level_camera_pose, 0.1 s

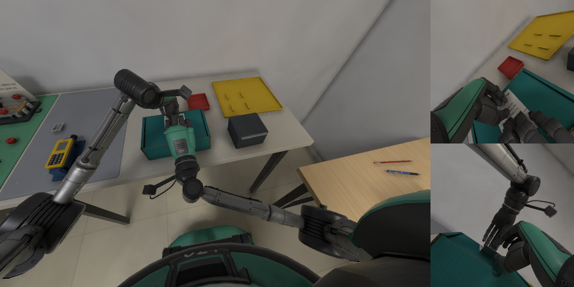R -129 362 319, -25 47 84, -15 -88 45, 22, tips 15 28 124, 20 65 125, 4 64 125, -13 62 121, -27 64 109. L -143 380 386, 4 100 1, -3 1 -100, 11, tips 15 -33 125, 21 -60 125, 4 -60 125, -12 -60 122, -28 -62 109. Base. Head -9 47. Camera 474, 2 81 58, 100 -2 0
R468591330475547584485412545022t500500500i500500500m500500500r500500500l500500500 L464595347504600501497501400011t500500500i500500500m500500500r500500500l500500500 B500500500 E500500

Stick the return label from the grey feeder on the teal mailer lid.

R468590329475548584485412545033t500492499i500503500m500503500r500506500l500507500 L464597346504600500497500400013t500500499i500499500m500497502
